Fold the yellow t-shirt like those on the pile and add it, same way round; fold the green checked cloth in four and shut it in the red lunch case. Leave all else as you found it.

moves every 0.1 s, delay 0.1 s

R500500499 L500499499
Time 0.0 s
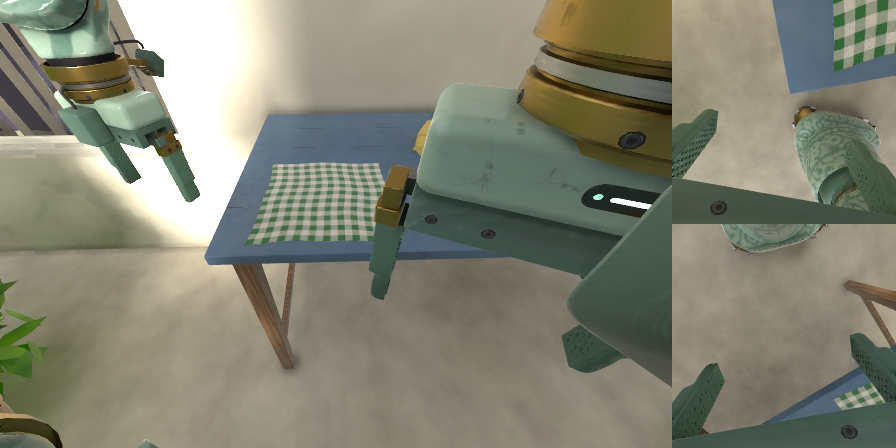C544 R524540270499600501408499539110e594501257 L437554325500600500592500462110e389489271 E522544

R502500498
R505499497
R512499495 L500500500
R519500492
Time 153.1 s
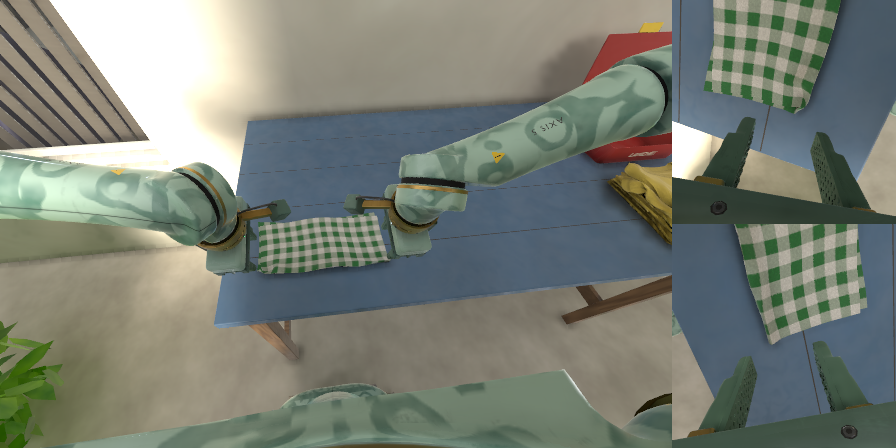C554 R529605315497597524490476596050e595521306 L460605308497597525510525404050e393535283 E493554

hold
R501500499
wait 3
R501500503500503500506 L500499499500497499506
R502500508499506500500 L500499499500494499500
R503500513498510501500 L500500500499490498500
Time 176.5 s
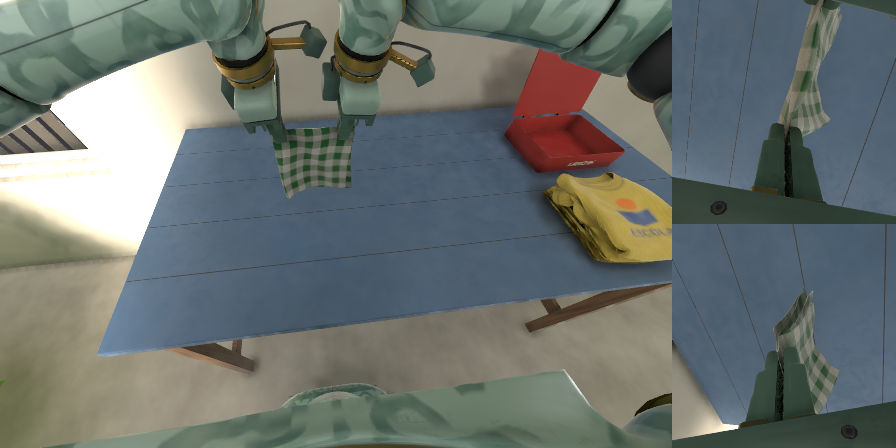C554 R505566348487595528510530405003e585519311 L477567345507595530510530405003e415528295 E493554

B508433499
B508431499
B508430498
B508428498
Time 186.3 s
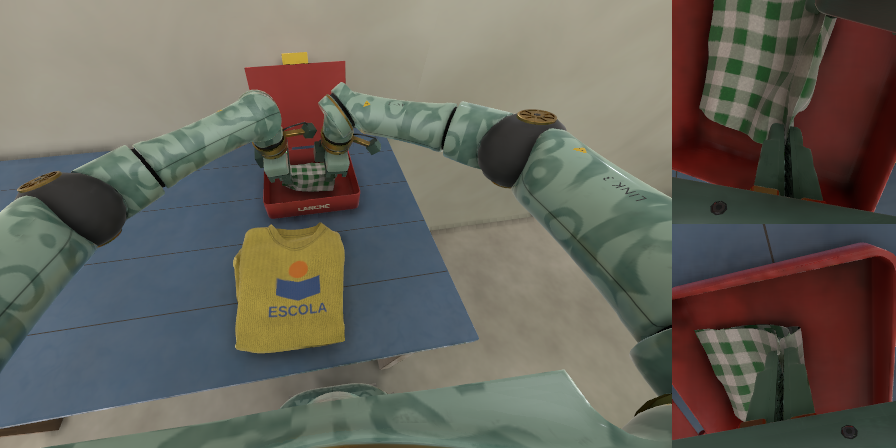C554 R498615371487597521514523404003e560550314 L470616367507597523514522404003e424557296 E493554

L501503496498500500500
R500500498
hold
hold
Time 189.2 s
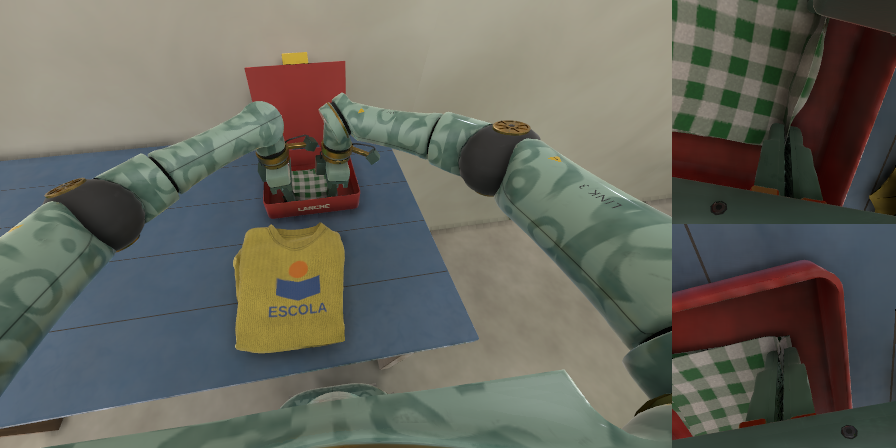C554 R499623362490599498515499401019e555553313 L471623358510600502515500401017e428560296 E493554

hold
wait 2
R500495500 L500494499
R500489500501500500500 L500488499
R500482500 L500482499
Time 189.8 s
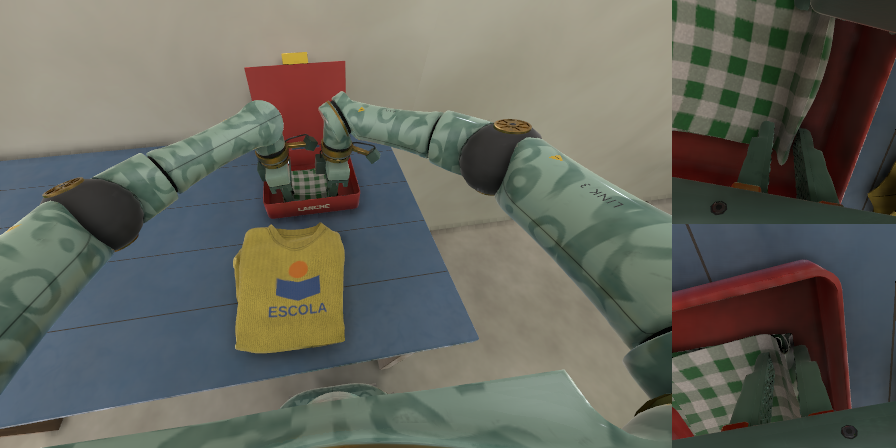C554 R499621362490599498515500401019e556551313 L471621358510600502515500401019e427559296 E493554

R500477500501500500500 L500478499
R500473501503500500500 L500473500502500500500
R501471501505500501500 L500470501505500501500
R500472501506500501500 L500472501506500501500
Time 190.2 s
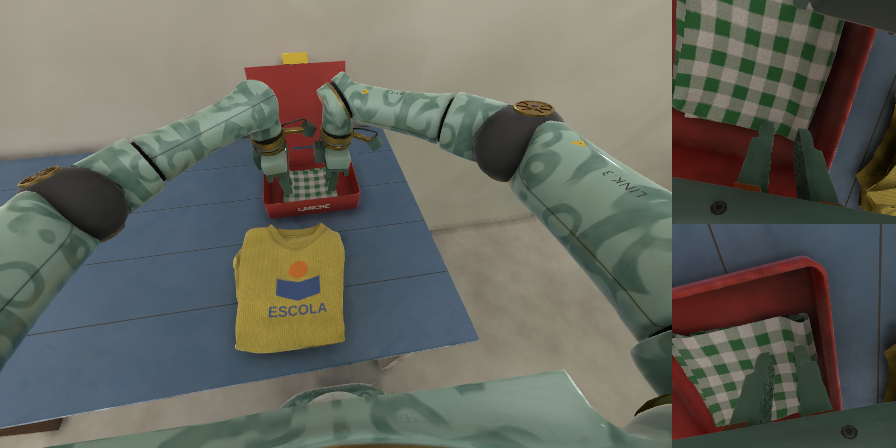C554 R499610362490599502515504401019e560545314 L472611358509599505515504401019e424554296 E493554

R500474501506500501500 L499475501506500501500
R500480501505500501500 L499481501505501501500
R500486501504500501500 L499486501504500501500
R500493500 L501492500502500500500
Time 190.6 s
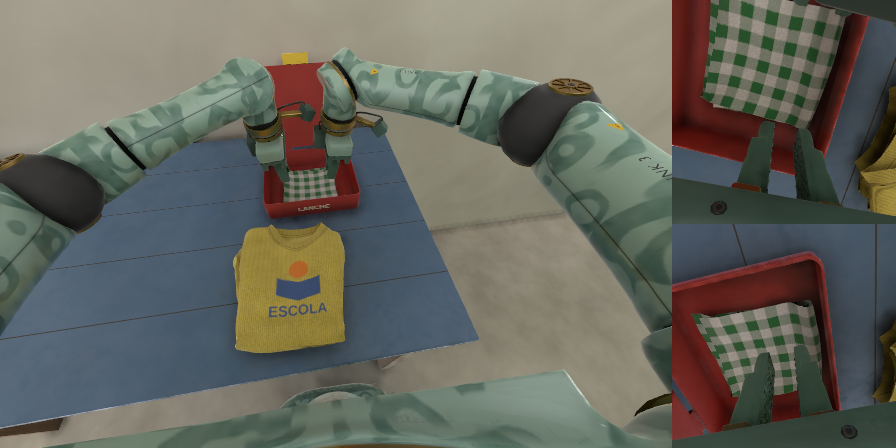C554 R499602363488599510515511402019e564541315 L471603359508599512515511402019e421551296 E493554

hold
R500499500
hold
B500501500
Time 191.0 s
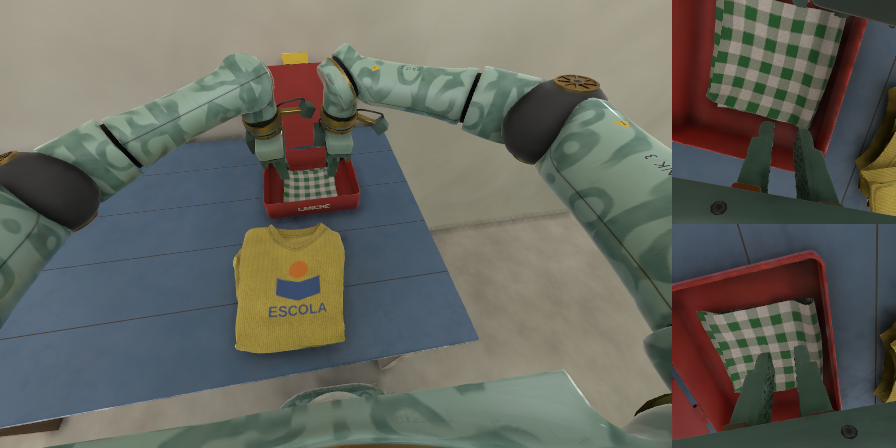C554 R499601363488599510515512402019e564541315 L471602359508599514515512402019e420551296 E493554

B502509501
B505524504
B507538506
B508547508
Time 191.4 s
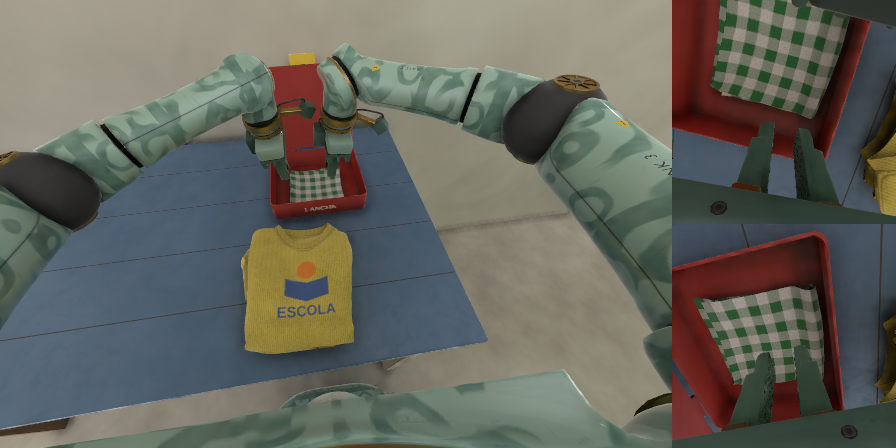C554 R499601363488599510515512402019e564541315 L471602359508599514515512402019e419551296 E493554

B509549508
B508542506
B506529504
hold
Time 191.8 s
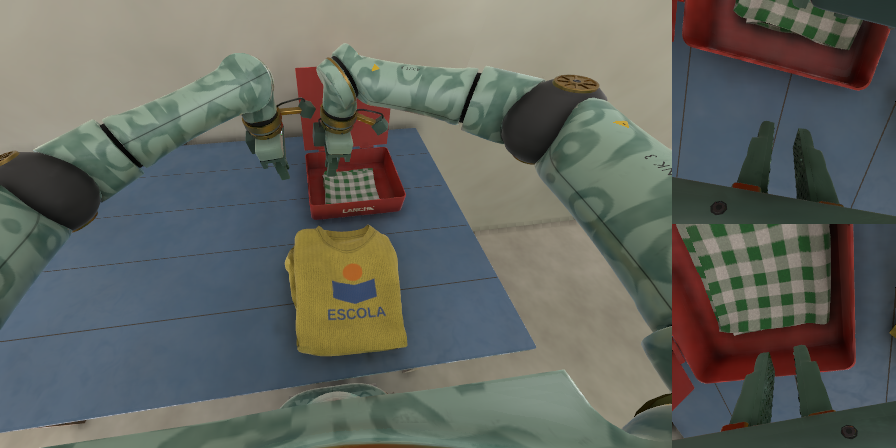C554 R500601363489599510515512402019e565540315 L472602359509599513515512402019e421551296 E493554

hold
hold
hold
hold
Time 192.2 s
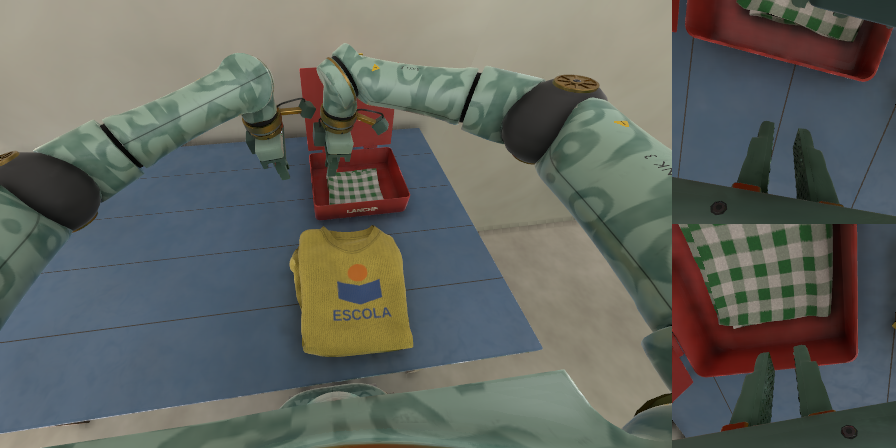C554 R499601363488599510515512402019e564541315 L471601359508599514515512402019e420551296 E493554

hold
hold
R504494501503500500540 L497496497500500501521
R507487502506501500540 L493492494501500501500
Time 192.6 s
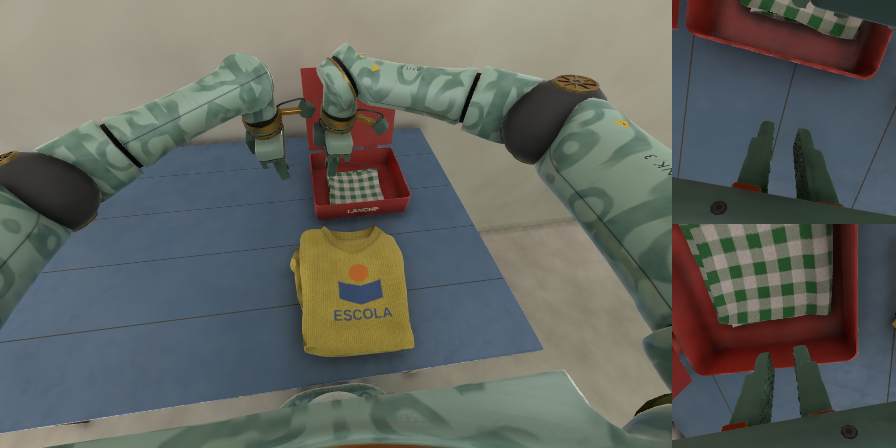C554 R499601363488599511515512402020e564541315 L471601359508599514515512402023e420551296 E493554

R511479504509501499537 L489486491501500502500
R514475506511502499500 L487483488501500503500
R515471510513502499500 L484482486502500503500
R516470512515502499500 L482481484502501503500
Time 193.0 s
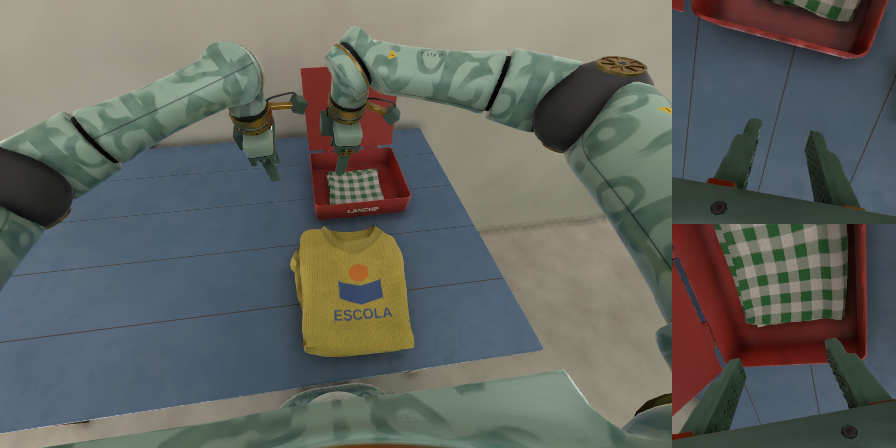C554 R505590366490596528513529405070e573534314 L466595354505599516514515402040e412547294 E493554

R515470513515502499500 L481481482502501504500
R513471514515502499500 L481482481502500504500
R511473516516502499500 L481485480501500504500
R509475517515502499500 L480487479501500504500
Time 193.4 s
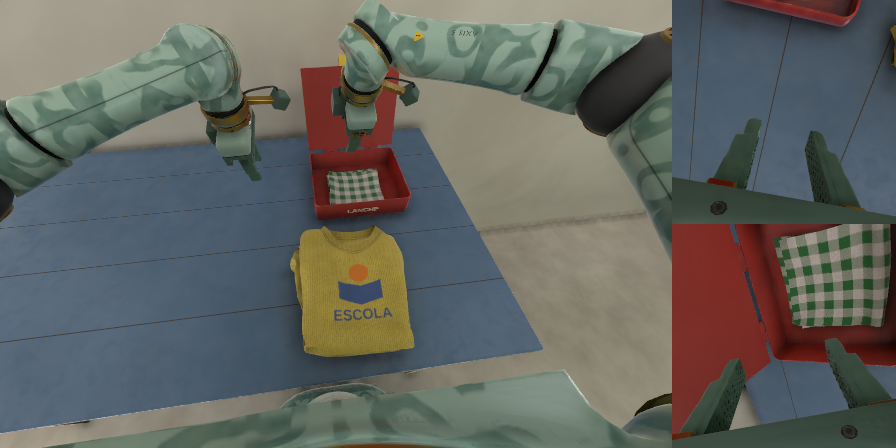C554 R510579372492588546511547412070e578530313 L458588348500598519513519403040e405543291 E493554

R506477518512502500500 L480488478499500502500
R505479518509501501503 L480489477
R503480520507500501500 L481490475497500500500
R503480521507500501500 L481491474496500500500
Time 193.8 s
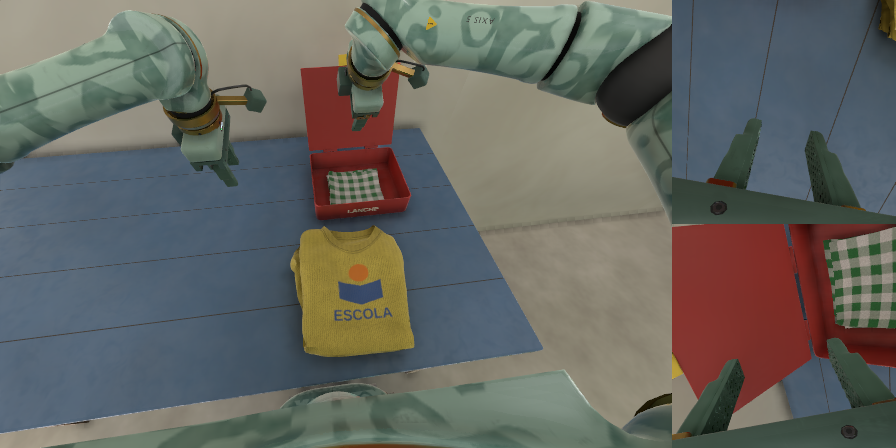C554 R513570379492580560509560421073e581527312 L450583338498598519512519403040e396539286 E493554

R502481522507500501500 L481491473
R501483524507500500500 L480492472497500500500
R499484526507500500500 L480493470496500500500
R497485526507500501500 L480494470496500500500
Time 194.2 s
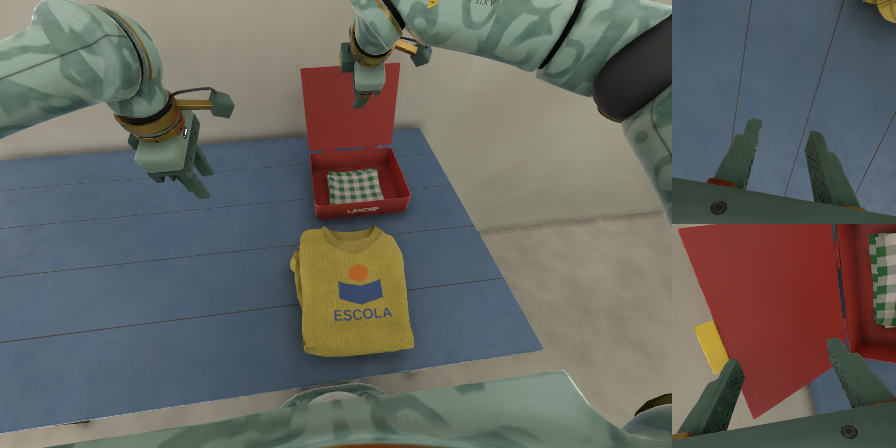C554 R514562391492573568509569428073e578525313 L441579326498599515512515402040e384535275 E493554

R497488525506500501500 L481496472497500500500
R496490524506500501500 L483497474497500500500
R496493519505500501500 L487498479
R497495514503500501500 L491499484498500500500
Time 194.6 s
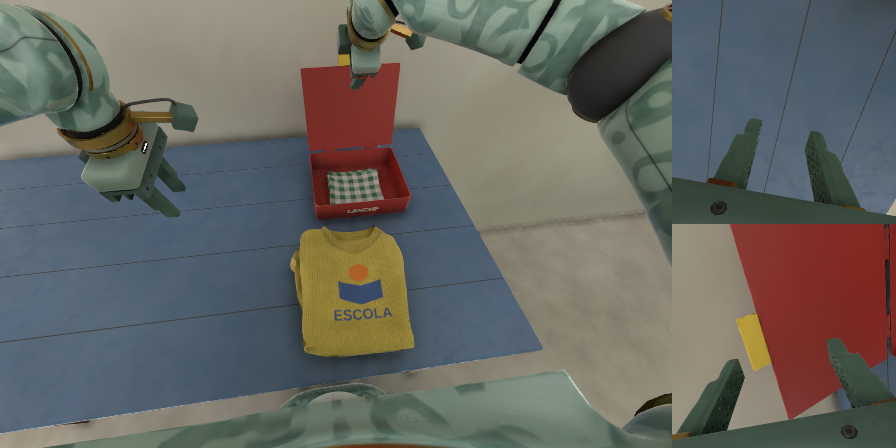C554 R512558400491568573508574433073e573526314 L435578316498599512512512401040e378534268 E493554

R499497507 L496499491
R500499502501500500500
hold
L500500500
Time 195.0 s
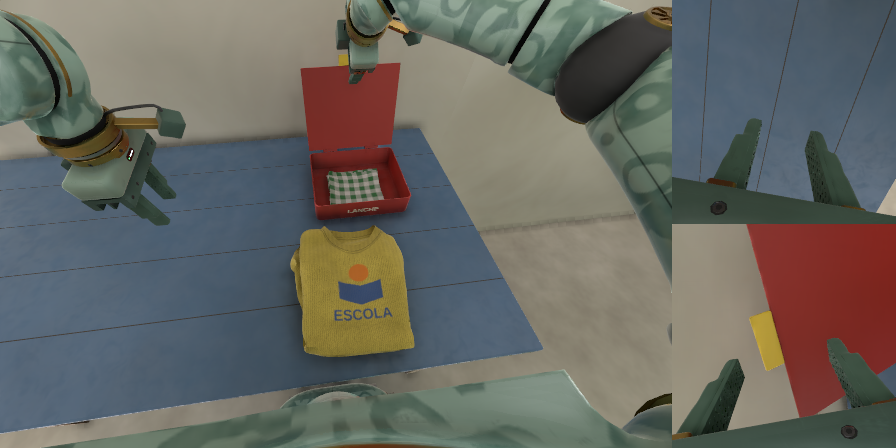C554 R512557403491566574508575434073e571527314 L433578313498599510512510401040e376533265 E493554

hold
hold
R500499499 L499499500
R499498500
hold
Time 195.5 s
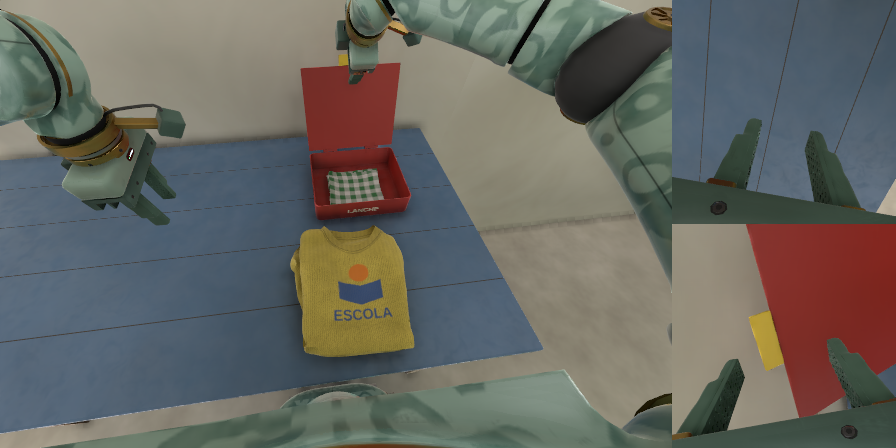C554 R512557403491566574508575434073e570527314 L433578313498599510512510401040e376533265 E493554

hold
hold
R500502502500500500496
R500505505
R499509509
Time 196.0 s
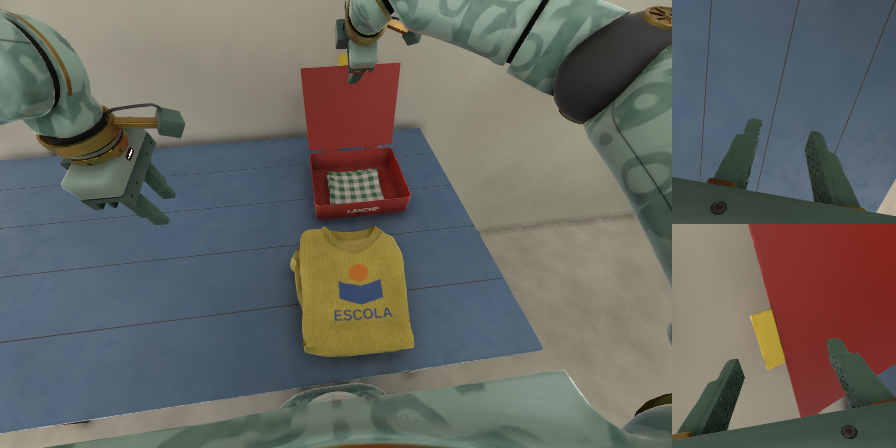C554 R512557404491566574508575434069e569527314 L433578313498599510512510401040e376533265 E493554

R499512513
R499513515
R499513515
R499510511
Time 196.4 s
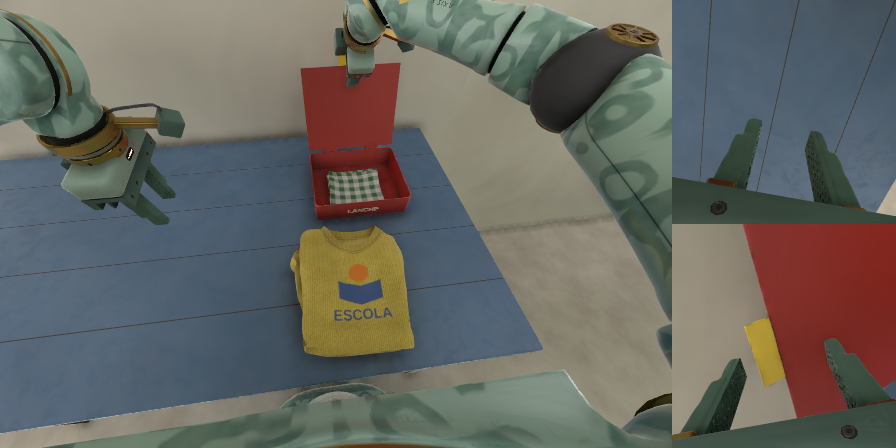C554 R511563410491566574508575434069e563531315 L433578313498599510512510401040e376533265 E493554

R500506507
R500502503
R500500501501500500500
hold
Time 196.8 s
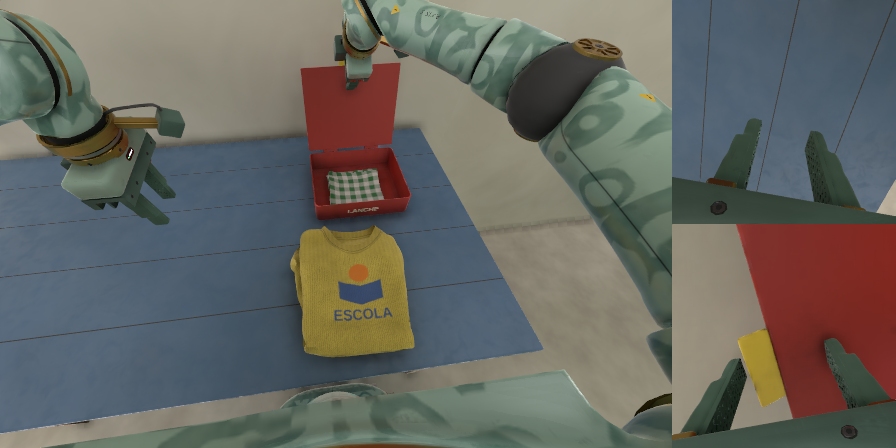C554 R511565413491566574508575434069e561533315 L433578313498599510512510401040e376533265 E493554

hold
R501499499500500500485
R501498497
R501496496
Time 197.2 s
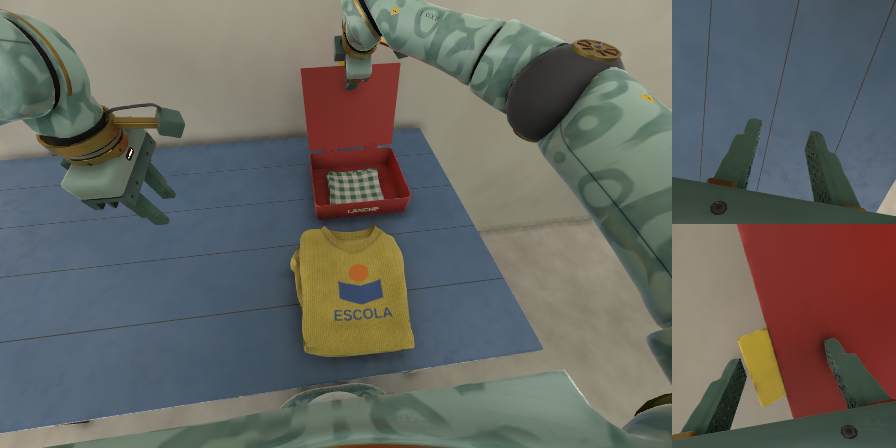C554 R511565413491566575508575435065e561533315 L433578313498599510512510401040e376533265 E493554

R501495495
R501496495
R501496494
R501496494500500501500
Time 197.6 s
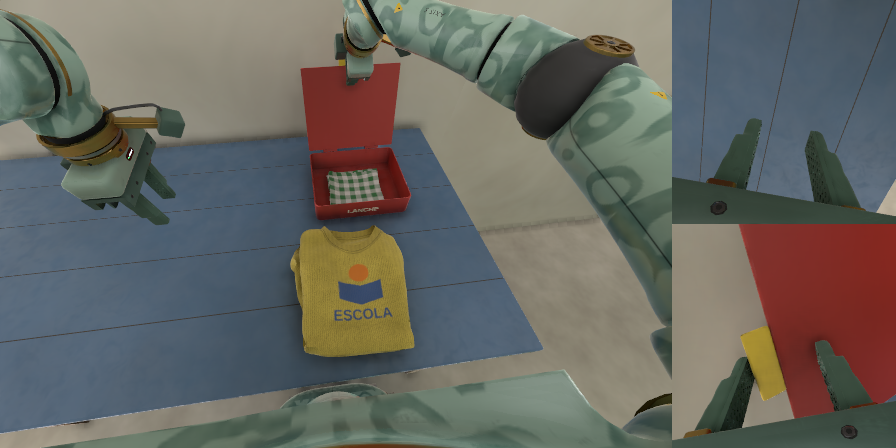C554 R511564411491566575508575435054e564532315 L433578313498599510512510401040e376533265 E493554

R501497494
R501497494
R501497494
R501497494
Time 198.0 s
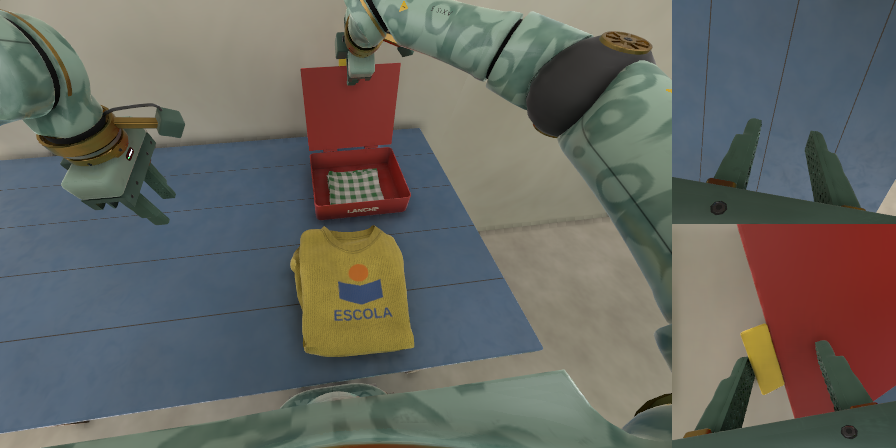C554 R512563408490566575508575435054e567531315 L433578313498599510512510401040e376533265 E493554

R501497494500500500495
R501497494
R501499494
R501498494
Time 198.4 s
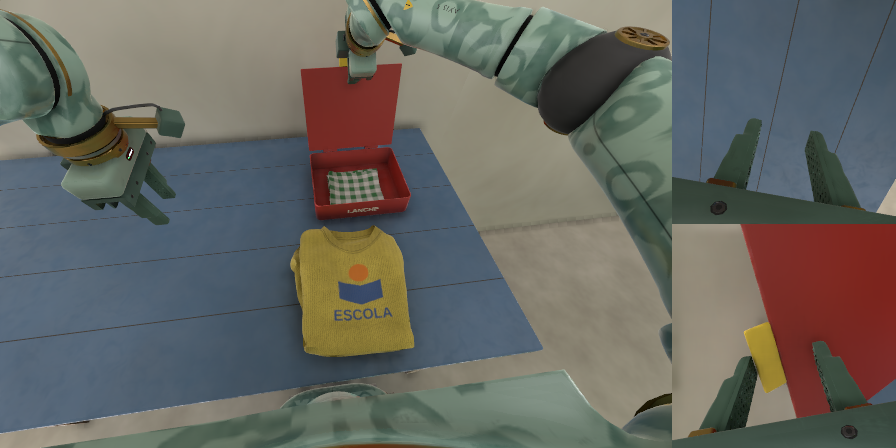C554 R512561406490565575508576435050e569530315 L433578313498599510512510401040e376533265 E493554

R501498494499500500495
R501498494
R501500494e504495499
R501500494500500500500
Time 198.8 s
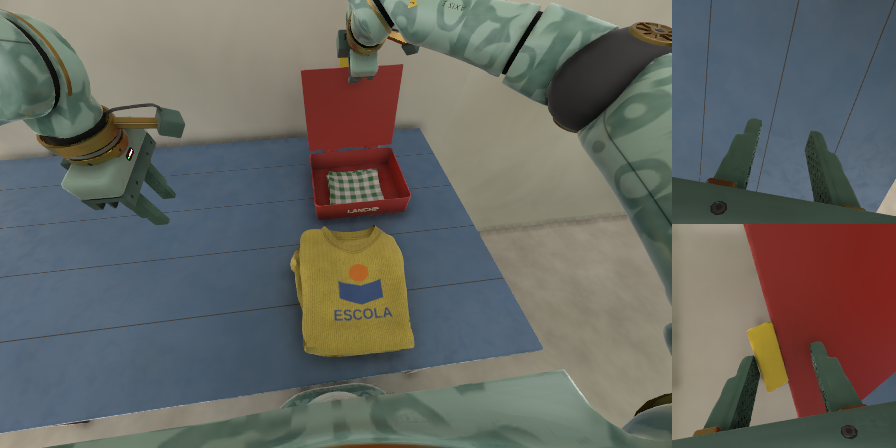C554 R512560404490566575508575435045e571529314 L433578313498599510512510401040e376533265 E493554

R501499493
R501499493500500500496
R501500494
R501501494499500500500
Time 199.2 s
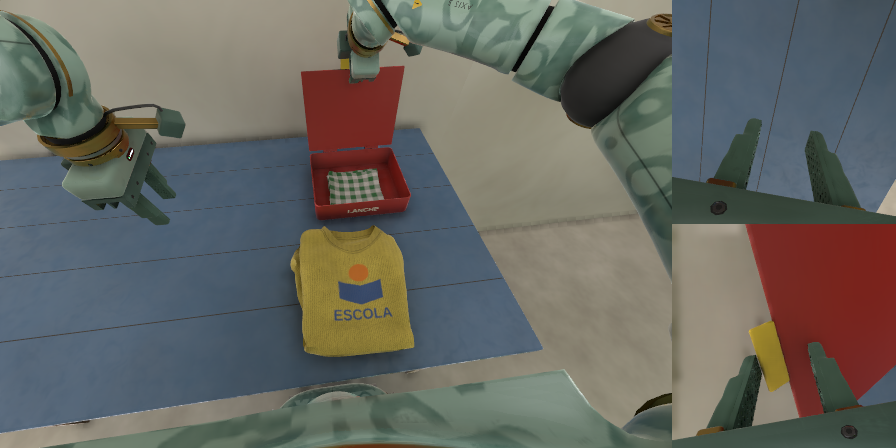C554 R513560401490565575508576435042e574528314 L433578313498599510512510401040e376533265 E493554

R501501494
R501501494
R501502493499500500496
R501501493
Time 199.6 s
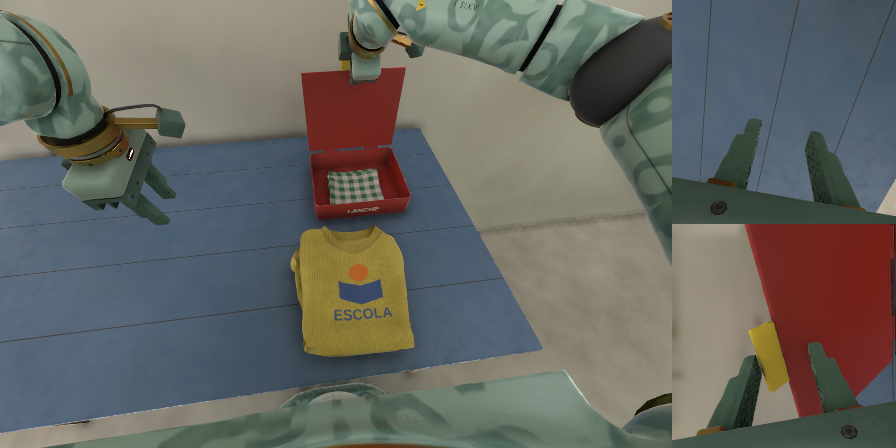C554 R513560399490566575508576435039e576527313 L433578313498599510512510401040e376533265 E493554

R501501494
R501500494
R501499494
R501499494500500500497
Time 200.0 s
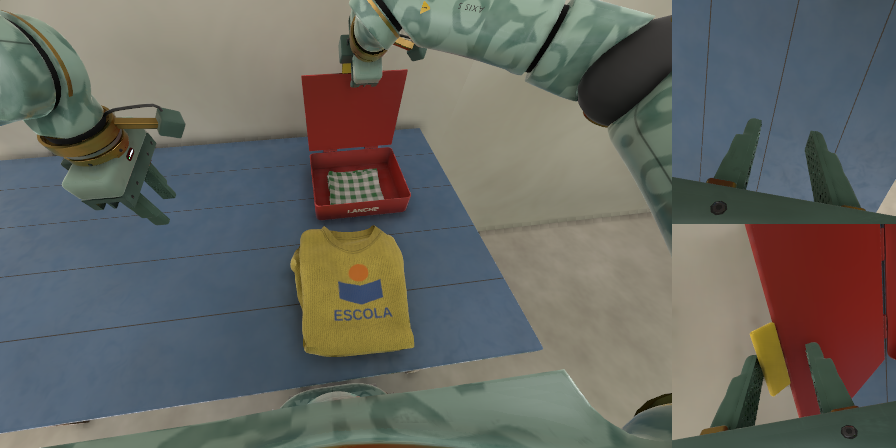C554 R513560396491566575507575434038e577527313 L433578313498599510512510401040e376533265 E493554

R501499494
R501500494
R501499494
R501499493
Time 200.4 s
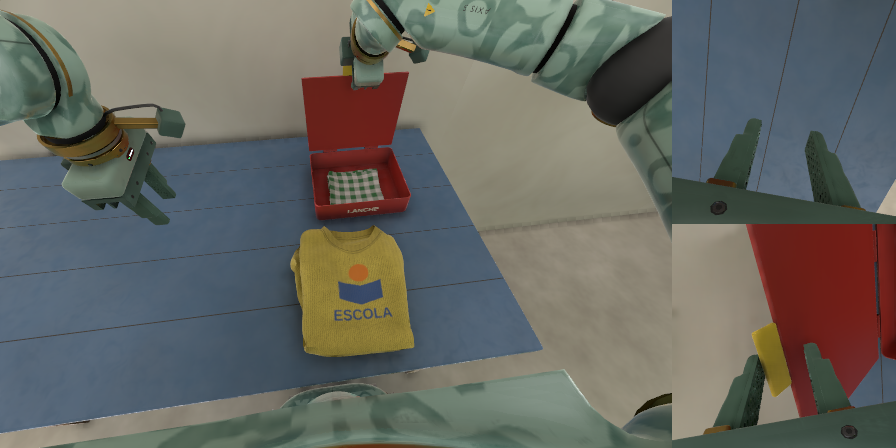C554 R513560394490566575508575435036e579526313 L433578313498599510512510401040e376533265 E493554

R501499493
R500500494500500500497
R501500494500500500497
R501501493
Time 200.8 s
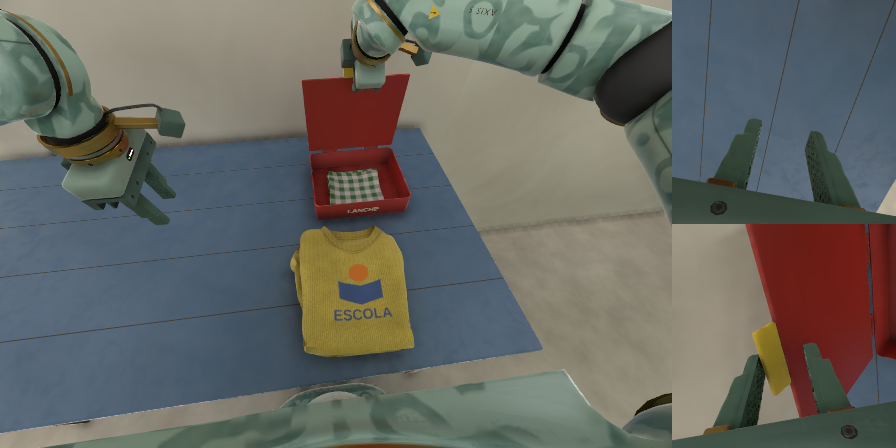C554 R514560391491566575507575435033e581526312 L433578313498599510512510401040e376533265 E493554

R501500494
R501500494
R501500494
R501501493
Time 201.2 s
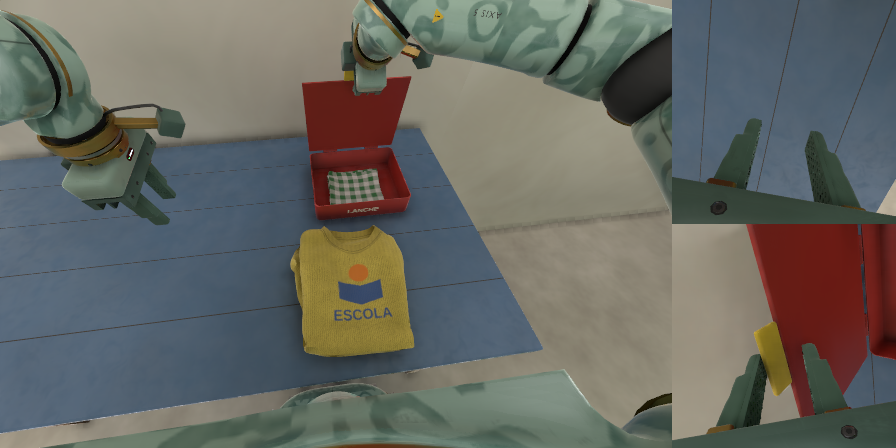C554 R514560389491566575507575435032e582526312 L433578313498599510512510401040e376533265 E493554

R501501494
R501501494500500500497
R501501494500500500497
R501501494
